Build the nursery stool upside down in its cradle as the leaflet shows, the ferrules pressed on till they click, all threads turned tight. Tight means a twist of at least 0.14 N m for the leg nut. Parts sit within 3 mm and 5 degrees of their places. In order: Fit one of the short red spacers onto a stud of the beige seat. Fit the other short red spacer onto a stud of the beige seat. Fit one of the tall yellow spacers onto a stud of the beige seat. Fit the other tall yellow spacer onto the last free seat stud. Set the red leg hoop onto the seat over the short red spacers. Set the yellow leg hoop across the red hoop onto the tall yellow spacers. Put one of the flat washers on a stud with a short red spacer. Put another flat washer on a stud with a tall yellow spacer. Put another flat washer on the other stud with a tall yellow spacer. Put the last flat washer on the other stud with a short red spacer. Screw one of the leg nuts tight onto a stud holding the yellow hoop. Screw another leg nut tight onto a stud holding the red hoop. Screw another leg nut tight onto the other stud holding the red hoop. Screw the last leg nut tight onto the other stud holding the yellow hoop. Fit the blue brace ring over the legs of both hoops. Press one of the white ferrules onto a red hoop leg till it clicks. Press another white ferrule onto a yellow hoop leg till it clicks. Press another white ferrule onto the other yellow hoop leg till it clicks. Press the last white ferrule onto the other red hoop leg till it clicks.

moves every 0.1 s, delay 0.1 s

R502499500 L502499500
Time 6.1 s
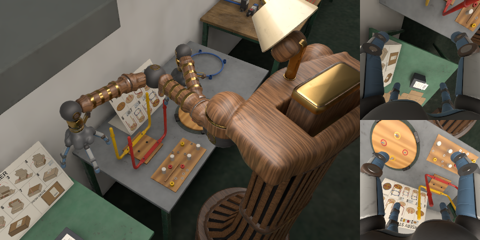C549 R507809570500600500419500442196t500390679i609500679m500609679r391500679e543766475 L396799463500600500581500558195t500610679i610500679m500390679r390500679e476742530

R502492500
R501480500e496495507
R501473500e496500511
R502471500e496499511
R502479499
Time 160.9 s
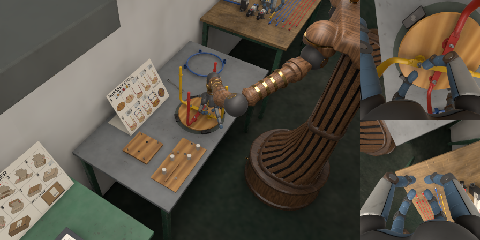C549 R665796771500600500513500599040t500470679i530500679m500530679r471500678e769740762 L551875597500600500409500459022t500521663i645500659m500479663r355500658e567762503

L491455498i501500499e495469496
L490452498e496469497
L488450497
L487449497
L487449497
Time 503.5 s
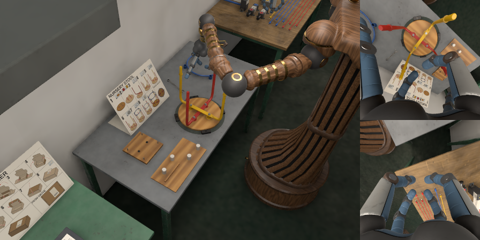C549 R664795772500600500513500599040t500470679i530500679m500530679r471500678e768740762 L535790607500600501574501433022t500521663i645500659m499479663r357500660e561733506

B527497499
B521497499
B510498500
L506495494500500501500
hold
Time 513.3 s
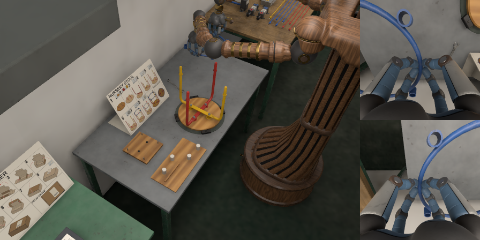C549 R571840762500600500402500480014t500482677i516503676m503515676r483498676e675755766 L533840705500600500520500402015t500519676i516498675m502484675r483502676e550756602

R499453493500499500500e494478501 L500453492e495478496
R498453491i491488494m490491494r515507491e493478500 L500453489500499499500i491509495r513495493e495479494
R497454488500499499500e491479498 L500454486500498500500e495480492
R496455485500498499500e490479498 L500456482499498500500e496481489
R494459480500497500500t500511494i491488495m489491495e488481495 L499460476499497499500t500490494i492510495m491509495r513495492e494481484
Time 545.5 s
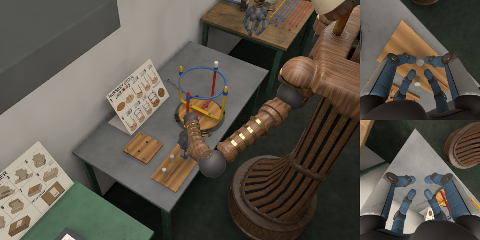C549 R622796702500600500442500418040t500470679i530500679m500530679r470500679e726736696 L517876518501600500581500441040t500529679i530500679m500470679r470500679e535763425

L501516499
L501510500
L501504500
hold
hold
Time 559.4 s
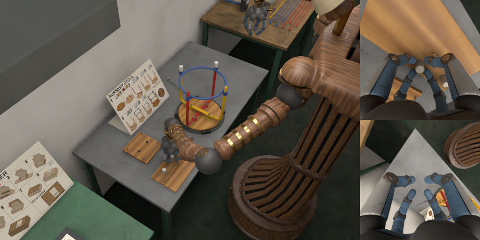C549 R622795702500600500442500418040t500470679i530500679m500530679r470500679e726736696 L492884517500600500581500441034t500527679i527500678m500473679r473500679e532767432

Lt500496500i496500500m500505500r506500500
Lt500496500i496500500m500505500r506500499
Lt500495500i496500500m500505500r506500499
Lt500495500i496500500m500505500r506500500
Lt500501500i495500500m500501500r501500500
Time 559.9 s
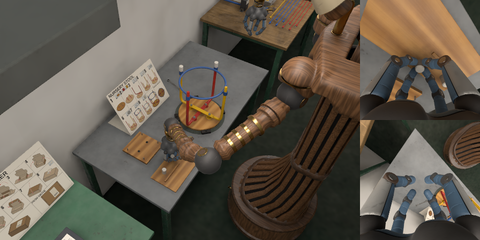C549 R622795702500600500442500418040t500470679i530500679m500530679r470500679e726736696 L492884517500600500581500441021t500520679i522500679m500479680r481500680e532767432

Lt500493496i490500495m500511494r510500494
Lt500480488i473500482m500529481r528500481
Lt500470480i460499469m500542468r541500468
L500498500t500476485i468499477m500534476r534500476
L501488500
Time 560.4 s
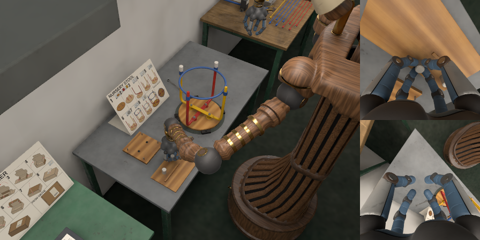C549 R622796702500600500442500418040t500470679i530500679m500530679r470500679e726736696 L492884517500600500581500441017t500518678i519500678m500482678r482500678e532767432

L503475501
L511465507i468500478e496481496
L520459513t500476484i466500476m499536474r535500474e494479499
L526459517t500473481i462500471m499540469r539500469e494482501
L529461520500500499500t500470478i459500467m500543465r543500465e493484504
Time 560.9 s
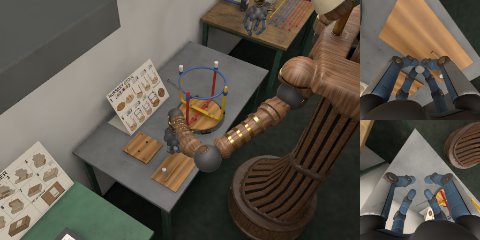C549 R622795702500600500442500418040t500470679i530500679m500530679r470500679e726736696 L498867521499600500581500441017t500518678i519500678m500482678r482500678e531760429

L531462522t500469477i457500464m500545462r544500462e492485506
L532462522i457500465r544501463e491486509
L532463521e490486511
L532463522e489487513
L532463522e488488517
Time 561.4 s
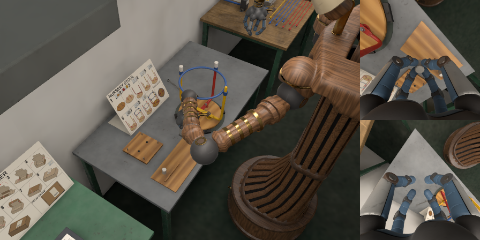C549 R622796702500600500442500418040t500470679i530500679m500530679r470500679e726736696 L515846533500600500581500441017t500518677i519500677m500482678r483500678e527751432

L532464522e487487519
L531463523e486486522
L531463523e486488525
L531463523e486487526
L530463523e486485530
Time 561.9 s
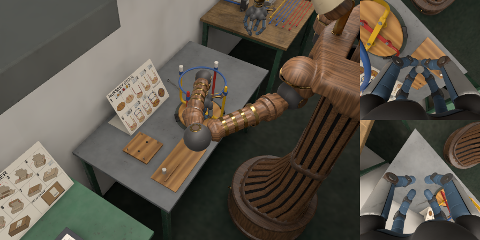C549 R622796703500600500442500418040t500470679i530500679m500530679r470500679e726736696 L533826546500600500581500441017t500518677i519500677m500482678r483500678e520743442

L529463524e485484534
L529464525e486485537
L530465527e487484542
Re496499501 L530467530e488482546
Re498502501 L531474533e489487551
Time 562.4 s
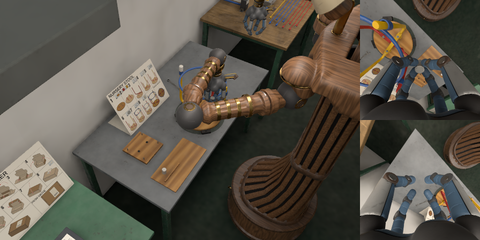C549 R622795703500600500442500418040t500470679i530500679m500530679r470500679e726736696 L549806560500600500581500441017t500518677i519500677m500482678r483500678e513733460

L531478535e492488555
L531482537e495492558
L530487536e498494555
L524493529e500497543
L518498520e501498530
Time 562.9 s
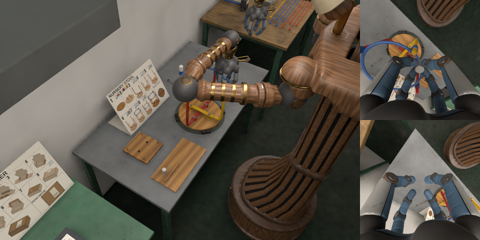C549 R622796703500600500442500418040t500470679i530500679m500530679r470500679e726736696 L567796582500600499581500441017t500518677i519501677m501481678r483500678e509726495

L509500509e501500515
L503500501t500474483i462498472m497540469r539501470e500503504
L500499498t500479487i468498478m497535476r533501477
hold
hold
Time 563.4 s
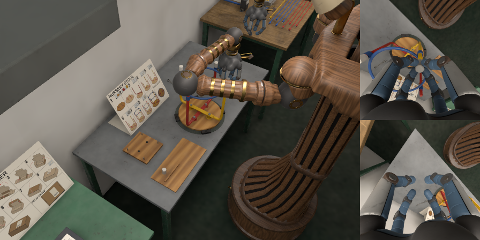C549 R622795702500600500442500418040t500470679i530500679m500530679r470500679e726736696 L569796585500600500581500441017t500518678i519501678m501481678r482500678e509725499

hold
L500507498
L500513497
L500513497
L500511498
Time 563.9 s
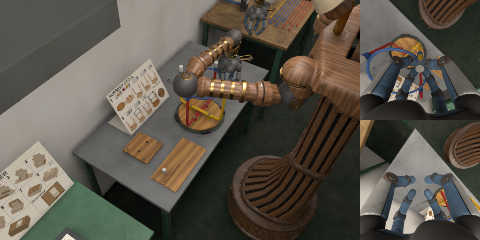C549 R622796703500600500442500418040t500470679i530500679m500530679r470500679e726736696 L569799585501600500581500441017t500518678i519501678m500481678r482500678e509728499

L500509498
L500506499
L500503499
hold
L501500498t500477485i466498476m498537473r536499474
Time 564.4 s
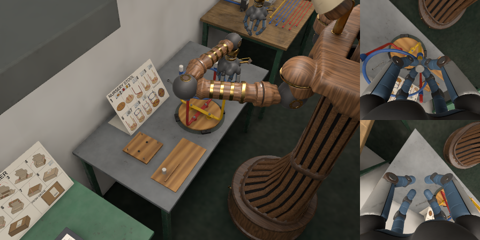C549 R622796703500600500442500418040t500470679i530500679m500530679r470500679e726736696 L569803585500600500581500441017t500518678i519501678m500481678r482500678e509730499

hold
L501501499
L501508499
L501516499t500474482i463498471m498541468r539499469
L501516499t500471480i459498467m498544464r543499465
L501512499t500470478i457498465m498546461r545500462
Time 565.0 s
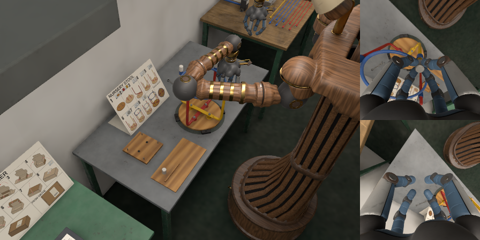C549 R622796703500600500442500418040t500470679i530500679m500530679r470500679e726736696 L569807585500600500581500441017t500518678i519501677m500481678r482500678e509733499

L501510499
L501509499e500502501
L500509498t500469478i457499465m500545463r544500463e500504499
L500508499e500506500
hold
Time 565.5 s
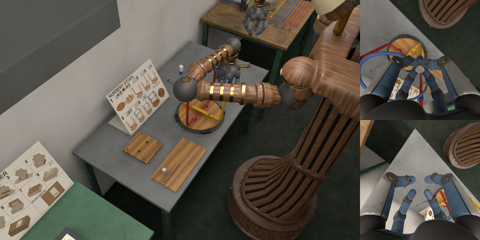C549 R622795702500600500442500418040t500470679i530500679m500530679r470500679e726736696 L569810584500600500581500441017t500518677i519501677m500481678r482500678e509734499

hold
L500503499
L501498499
L501497499
hold
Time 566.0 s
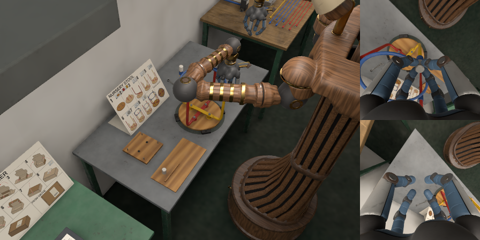C549 R622796703500600500442500418040t500470679i530500679m500530679r470500679e726736696 L569810585500600500581500441017t500518677i519501677m500481678r482500678e509734499

hold
hold
Lt500476484i466499475m500536474r535500474
Lt500491495i487500493m500514493r513500493
Lt500501500i501500500m500499500r499500500
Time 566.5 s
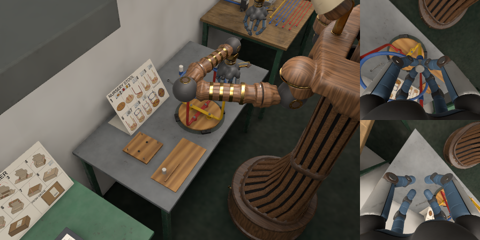C549 R622795703500600500442500418040t500470679i530500679m500530679r470500679e726736696 L569810585500600500581500441017t500518678i519501677m500481678r482500678e509734499

Lt500501500
Lt500501499i501500499m500499499r499500499
Lt500502499i501500499m500499499r499500499
Lt500505500i506500500m500494500r495500500
Lt500509501i509499501m500491500r491500500
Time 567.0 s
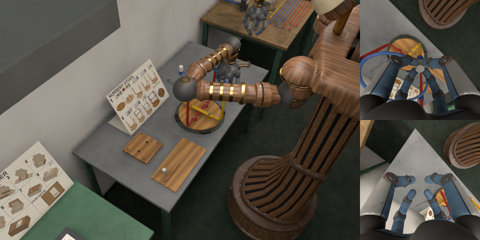C549 R622796703500600500442500418040t500470679i530500679m500530679r470500679e726736696 L569809585500600500581500441024t500522677i522501677m500478678r478500678e509734499

Lt500507501i507499501m500493500
L500500498
L500499498i501500501r498500501
L500492498
L500484498
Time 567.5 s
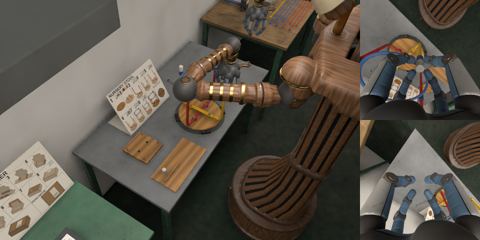C549 R622796703500600500442500418040t500470679i530500679m500530679r470500679e726736696 L569809585501600500581500441040t500529678i530500679m500470678r470500679e509734499

L500480498
L499480497
L494481492500501500500e500487491
L488484485500502500500
L480492475500503500500
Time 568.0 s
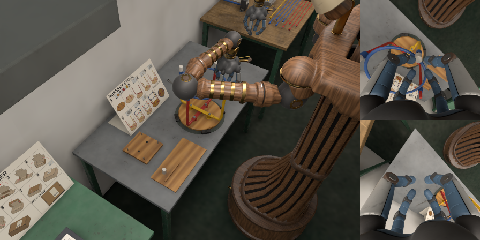C549 R622796703500600500442500418040t500470679i530500679m500530679r470500679e726736696 L567798583500600500580500440040t500529678i530500679m500470678r470500679e509728496

L473501467500504500500
L470511463500505500500e503509448
L469518463500506500500e506511448
Re497501501 L470523465499508500500e508513452
L471526466499510501500e511514455
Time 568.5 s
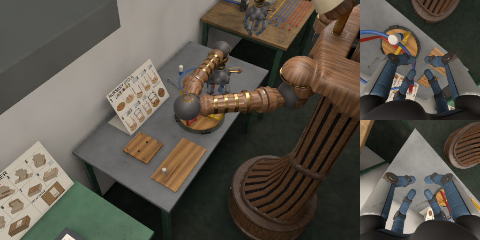C549 R622795702500600500442500418040t500470679i530500679m500530679r470500679e726736696 L551803565501600501574500433040t500529678i530500679m500470678r470500679e510731470

L473529467500510501500e513515458
L473530468500510500500e513514460
L473531468500510500500e515513463
L472531468500509501500e515512467
L471529468500508501500e516509469
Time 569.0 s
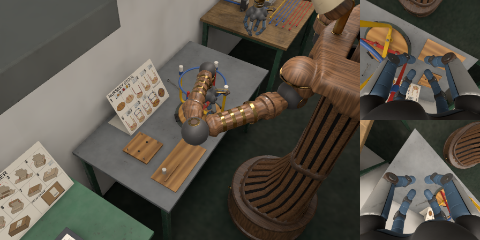C549 R622795703500600500442500418040t500470679i530500679m500530679r470500679e726736696 L535820547501600500559500419040t500529678i530500679m500470678r470500679e518739446

L471530468500507501500e516510472
L470528469500507501500
L471529469500506500500
L470528469500505501500
L469528468500505501500e513505482
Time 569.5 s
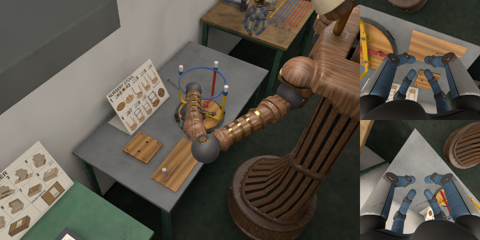C549 R622795702500600500442500418040t500470679i530500679m500530679r470500679e726736696 L518837530501600500548500412040t500529678i530500679m500470678r470500679e527744429

L469527469500505501500e511504486
L469526469500504501500e510507489
L470527469500504501500e509510491
L469527469500504501500e508509492
L469527469500504501500e506509495
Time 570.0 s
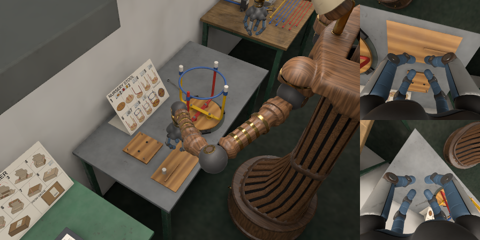C549 R622796702500600500442500418040t500470679i530500679m500530679r470500679e726736696 L501853513501600500539500408040t500529678i530500679m500470678r470500679e534748420

L469526470500504501500e505509496
L470527471500504501500e503513500
L472527473500504501500e502512501
L479524478500503501500
L487520486
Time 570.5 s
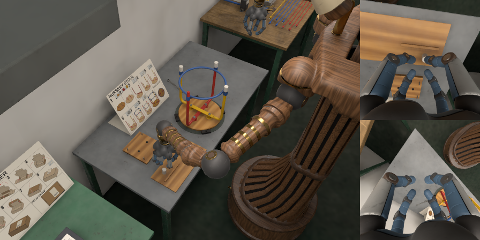C549 R622795702500600500442500418040t500470679i530500679m500530679r470500679e726736696 L484869497501600500532500405040t500529678i530500679m500470678r470500679e537754418

L495511494
hold
hold
hold
hold
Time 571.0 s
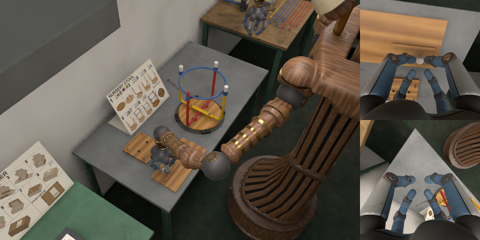C549 R622795702500600500442500418040t500470679i530500679m500530679r470500679e726736696 L481873494501600500531500405040t500529678i530500679m500470678r470500679e538757419

hold
L500508500
L500516500
L501521500
L501520500
L500515500
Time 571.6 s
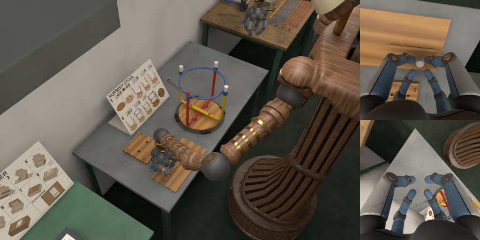C549 R622795702500600500442500418040t500470679i530500679m500530679r470500679e726736696 L481879494501600500531500405040t500529678i530500679m500470678r470500679e538761420

L501510500e497503505
Le497501504
hold
hold
hold
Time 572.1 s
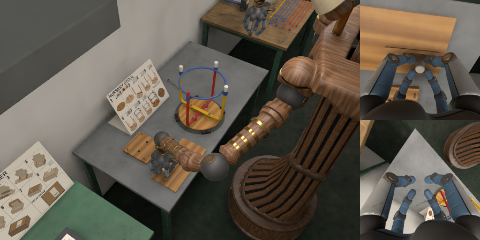C549 R622795702500600500442500418040t500470679i530500679m500530679r470500679e726736696 L481884494500600500531500405040t500529678i530500679m500470678r470500679e537764422

L500500500t500498501i497500500m500502501r503500500
Lt500496501i495500500m500504501r505500500
Lt500495500i495500500m500504500r505500500
L501499499t500494500i494500500m500506500r506500500
Lt500494500i494500500m500506500r506500500
Lt500495500i494500500m500506500r506500500
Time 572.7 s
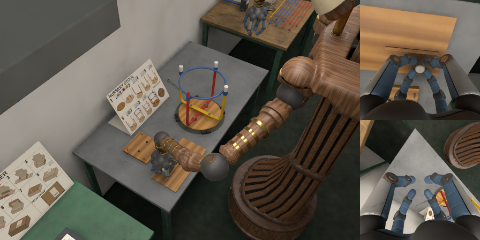C549 R622795702500600500442500418040t500470679i530500679m500530679r470500679e726736696 L481884494500600500531500405030t500524679i524500679m500474679r475500679e537764422

Lt500494499i494500499m500506499r506500499
Lt500498499i498500499m500502499r502500499
Lt500486492i480500488m500520488r520500488
Lt500475483i463500474m500537474r537500474
L501497500t500467475i454500461m500547461r546500461
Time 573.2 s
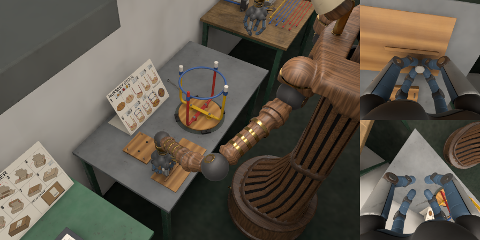C549 R622795702500600500442500418040t500470679i530500679m500530679r470500679e726736696 L481884494500600500531500405020t500519679i520500679m500479679r480500679e537764422

L501487500t500468476m499546462r545500462
L502475502t500469477i455498462r544501463
L506465511t500470478r543502465
L509459521m497546462r543503465e491478503
L512458527e488477507
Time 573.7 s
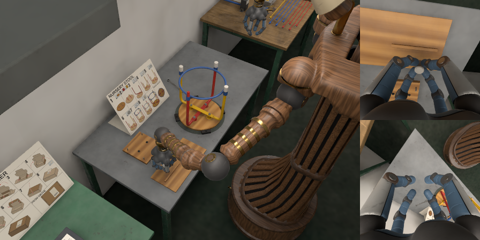C549 R622795702500600500442500418040t500470679i530500679m500530679r470500679e726736696 L482874497500600500531500405017t500517677i519501678m502480678r482498677e537759420

L514459531e487479510
L515461532
L515461533
L515461533i454496462m496546463r543504465
L515461532e485481518
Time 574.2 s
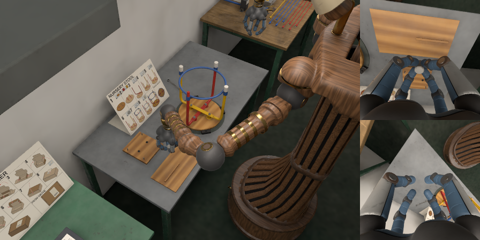C549 R622796702500600500442500418040t500470679i530500679m500530679r470500679e726736696 L489852514500600500531500405017t500517677i519501678m502480678r482498677e531747424

L515461532
L515460532
L515460531
L515459530e486479523
Re497500501 L515459529t501470479m496546462r543504465e487477523
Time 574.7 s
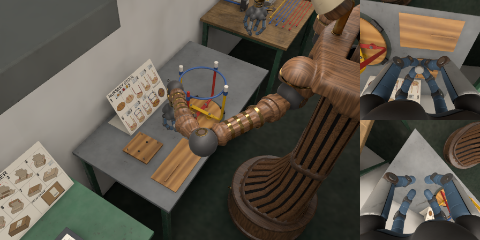C549 R622796702500600500442500418040t500470679i530500679m500530679r470500679e726736696 L497830532500600500532500405017t500517677i519500678m502480678r482499677e524737433

L515459529e488480524
L515460531e488483525
L515462533e487483531
L515466536e487483534
L516472539e487486539
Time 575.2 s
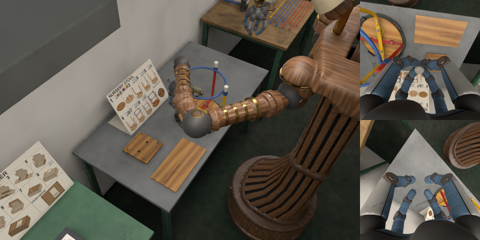C549 R622795702500600500442500418040t500470679i530500679m500530679r470500679e726736696 L506807549500600500531500405017t500517677i518500678m501480678r482499677e518724446

L516477542e487490544
L516481542t501470479i454496461m496546462r543504465e489491544
L513489534
L510495524
L505498512
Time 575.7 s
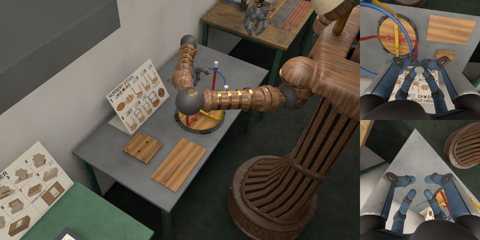C549 R622796703500600500442500418040t500470679i530500679m500530679r470500679e726736696 L514796572500600499532499405017t500517677i518500678m501480678r482499677e512718467

hold
hold
hold
hold
L500499499500501500500
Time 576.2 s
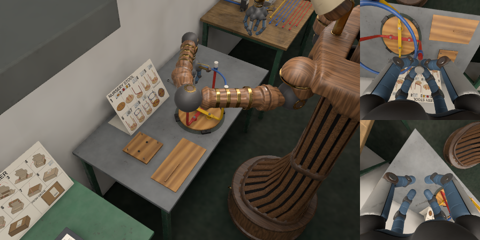C549 R622795702500600500442500418040t500470679i530500679m500530679r470500679e726736696 L515796575500600500532500405017t500517677i518500678m501480678r482499677e511718470

L500504498
L500511497
L501515496
L501515497e499506501
L500512498t501471479i454496461m495546461r543505466
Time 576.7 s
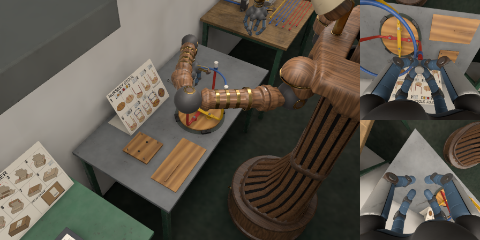C549 R622796703500600500442500418040t500470679i530500679m500530679r470500679e726736696 L515800575501600500531500405017t500517677i518500678m501480678r482499677e511721470

L500509498
L501506498
Lt501470479m499546461r544502464
Lt501470479i457499464m503546461r546500462
Li464507470m512546461r541485466
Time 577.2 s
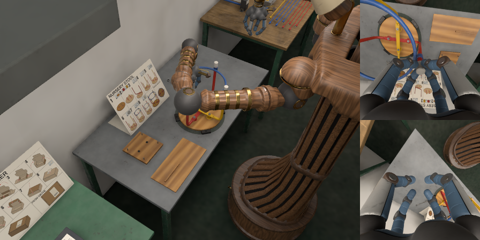C549 R622796703500600500442500418040t500470679i530500679m500530679r470500679e726736696 L515805574501600500531500405015t500515676i511492674m488481677r483513677e511723470

Lt500475481i474515478m525545464r534484472
Li474516478m527544465
L501501498i474516477m527544464
L501509498i473516476
L500516498m528544463
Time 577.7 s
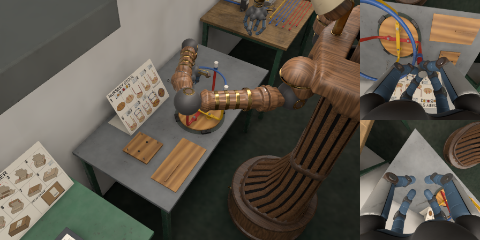C549 R622796703500600500442500418040t500470679i530500679m500530679r470500679e726736696 L515805574500600500531500405009t500512675i503486669m477483675r490516672e511723470

L500521498i474514476m523543467
L500524498i475514478
L499523497i479515482m527541470
L499524497i481516485r534482474
L499522497t500480485i484517487r530481477
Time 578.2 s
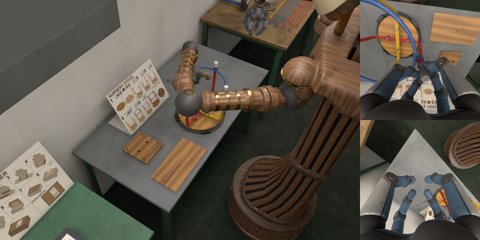C549 R623796702500600500442500418040t500470679i530500679m500530679r470500679e725736696 L515808575499600500530500405004t500508672i495483662m472485672r494519668e510726471

L499518500t500485490i490518492m528541468
Li490519493
hold
hold
hold
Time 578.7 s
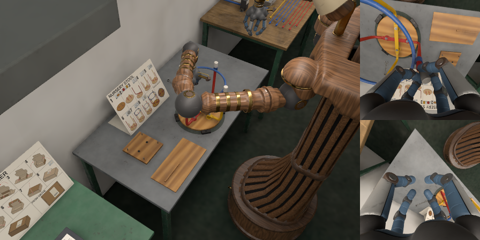C549 R622796702500600500443500418040t500470679i530500679m500530679r470500679e725736697 L515809574499600500530501405001t500504668i490481658m472484673r494520669e511726470

L501513500
L501507500e499503502
L501502501e500499502
L501499500e500497502
L502498500e500500502
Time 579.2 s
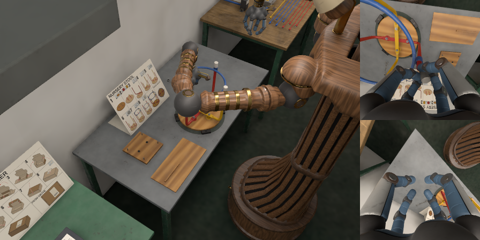C549 R622796703500600500442500418040t500470679i530500679m500530679r470500679e725736696 L515809574500600500530500405001t500504669i491482659m472484673r495520669e510725471

Li488517490
hold
hold
hold
L500505500
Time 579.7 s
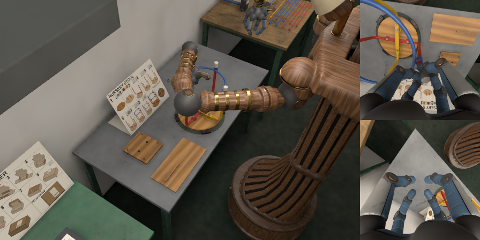C549 R622795703500600500442500418040t500470679i530500679m500530679r470500679e726736696 L515808574500600500531499405000t500504669i491482660m472484673r496519669e511725471

L500510500
L500513500
L500516501
L500520501
L500522501
